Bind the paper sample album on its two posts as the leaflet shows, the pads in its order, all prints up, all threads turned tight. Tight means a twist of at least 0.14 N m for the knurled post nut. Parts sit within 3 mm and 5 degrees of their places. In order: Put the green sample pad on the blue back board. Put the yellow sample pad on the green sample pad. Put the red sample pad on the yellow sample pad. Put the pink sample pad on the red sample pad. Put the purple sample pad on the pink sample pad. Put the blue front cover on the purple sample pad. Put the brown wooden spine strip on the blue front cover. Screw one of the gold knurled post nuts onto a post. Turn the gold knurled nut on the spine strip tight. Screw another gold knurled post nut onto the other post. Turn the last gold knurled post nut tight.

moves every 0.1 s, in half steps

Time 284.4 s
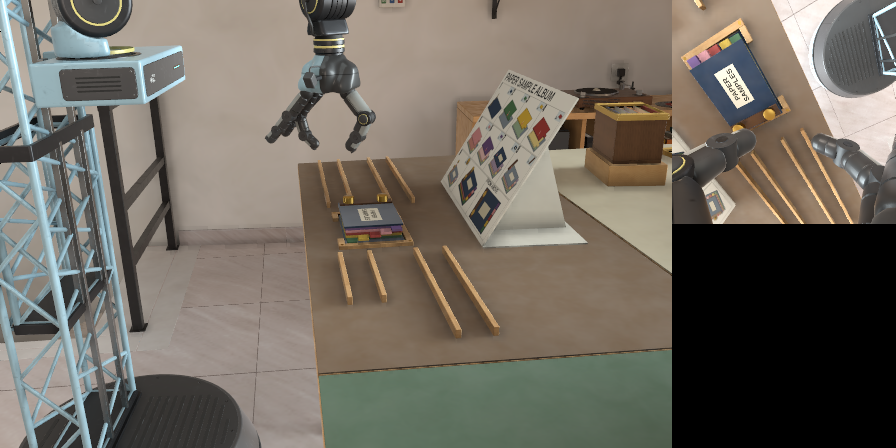C520 R491573571500600500410500543060t500458667i530624658m500541669r470625657e449404614

done
